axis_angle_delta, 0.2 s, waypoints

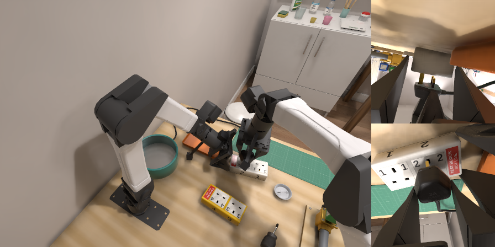R 364 57 874, 22 9 -97, -19 98 5, 49. L 342 110 824, 15 -82 -55, 98 20 -3, 68. Camera -90 40 1447, 60 35 -72, 50 -87 0

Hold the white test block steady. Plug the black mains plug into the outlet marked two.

right position: 0.0 0.2 0.0; gripper: 3.9
left position: 0.2 -0.3 0.4; rotation: -0.80 -0.58 0.17 1.6
